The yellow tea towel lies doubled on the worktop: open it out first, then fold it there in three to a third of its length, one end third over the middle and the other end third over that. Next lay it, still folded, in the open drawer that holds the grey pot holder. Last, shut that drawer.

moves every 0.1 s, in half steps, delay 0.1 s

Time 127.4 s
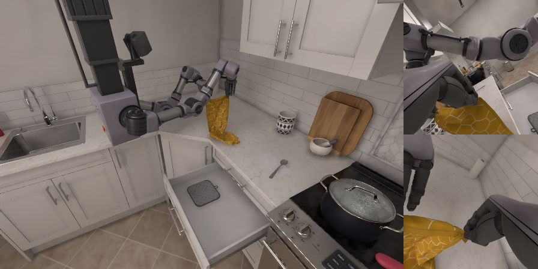C533 R545619562500600500506500600000t514539625i521550626m505552625r489547622l472548609e489615505 L508620551524585454453552572000t514461626i520454624m505450627r489453622l472452609e436644560

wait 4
R500496500 L500496500
R500488500e500488500 L500488500e500486500
R500478500e500478500 L500478500e500476500
R502468501e500470500 L502470501e500468500
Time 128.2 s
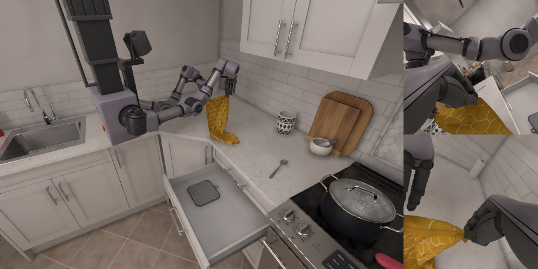C533 R545617562500600500506500600000t514539625i521550626m505552625r489547622l472548609e489613505 L508617551524585454453552572000t514461626i520454624m505450627r489453622l472452609e436641560

R500464500e500464500 L500464500e500464500
R500454500e500454500 L500452500e502454501
R500446500e500446500 L500444500e502448501
R500446500e500448500 L500446500e502450501
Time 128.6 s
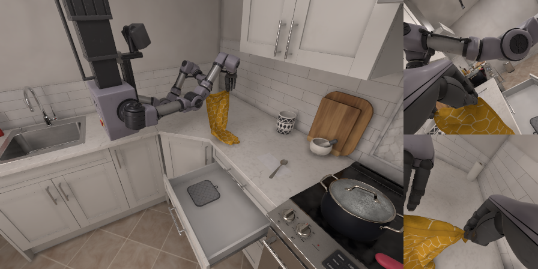C533 R545609562500600500506500600000t514539625i521550626m505552625r489547622l472548609e489606505 L508609551524585454453552572000t514461626i520454624m505450627r489453622l472452609e436635560

R500452500e500452500 L500452500e500454500
R500456500e500456500 L500456500e500456500
R500454500e500454500 L500456500e500454500
R500452500e500454500 L500454500e500454500
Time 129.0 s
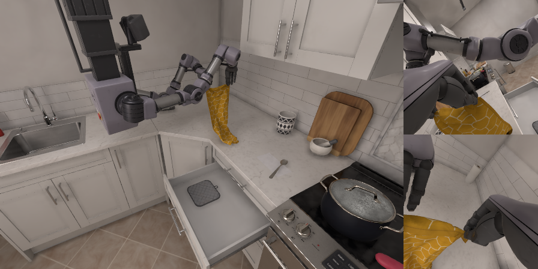C533 R545597562500600500506500600000t514539625i521550626m505552625r489547622l472548609e489593505 L508598551524585454453552572000t514461626i520454624m505450627r489453622l472452609e437623560

R500456500e500456500 L500456500e500456500
R500460500e500458500 L500458500e500458500
R500460500e500460500 L500460500e500458500
R500458500e500458500 L500458500e500456500
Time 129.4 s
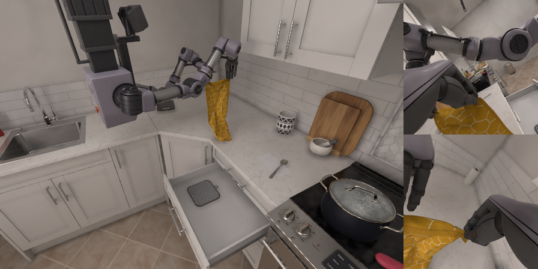C533 R545589562500600500506500600000t514539625i521550626m505552625r489547622l472548609e489584505 L508589551524585454453552572000t514461626i520454624m505450627r489453622l472452609e437614560

R500452500e500454500 L500454500e500454500
R500456500e500456500 L500454500e500454500
R500456500e500456500 L500456500e500456500
R500456500e500454500 L500456500e500456500
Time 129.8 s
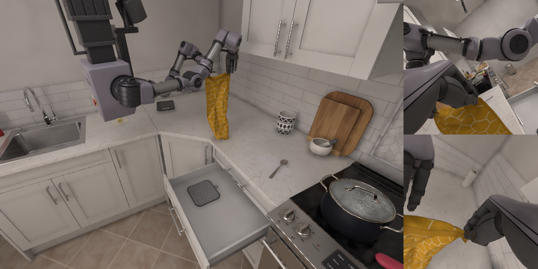C533 R545580562500600500506500600000t514539625i521550626m505552625r489547622l472548609e489577505 L508580551524585454453552572000t514461626i520454624m505450627r489453622l472452609e436606560

R500452500e500452500 L500452500e500454500
R500456500e500456500 L500454500e500454500
R500456500e500456500 L500456500e500454500
R500454500e500454500 L500454500e500454500
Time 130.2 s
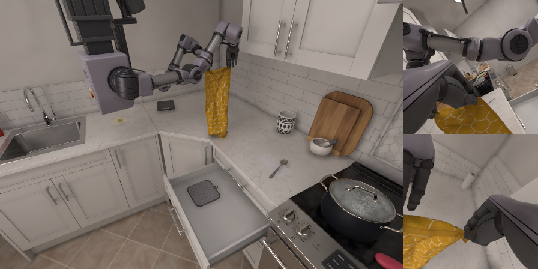C533 R545570562500600500506500600000t514539625i521550626m505552625r489547622l472548609e489566505 L508570551524585454453552572000t514461626i520454624m505450627r489453622l472452609e436595560

R500452500e500452500 L500454500e500454500
R500452500e500452500 L500454500e500454500
R502454501e500454500 L500454500e500454500
R500458500e500458500 L500456500e500456500
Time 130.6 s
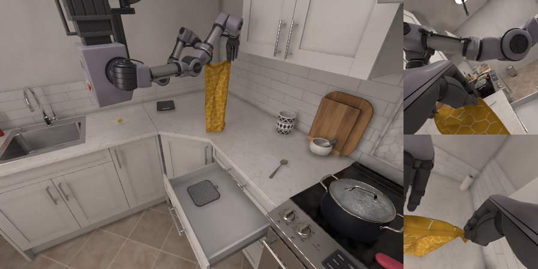C533 R545561562500600500506500600000t514539625i521550626m505552625r489547622l472548609e489558505 L508561551524585454453552572000t514461626i520454624m505450627r489453622l472452609e436587560

R500458500e500458500 L500458500e500456500
R500460500e500460500 L500460500e498458499
R500464500e500464500 L500466500e497462496
R500476500e500474500 L500476500e499472497
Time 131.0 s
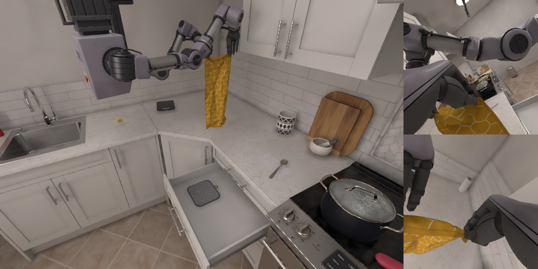C533 R545552562500600500506500600000t514539625i521550626m505552625r489547622l472548609e489547505 L508552551524585454453552572000t514461626i520454624m505450627r489453622l472452609e436576560

R500484500 L500484500e500482500
L500492500
hold
hold
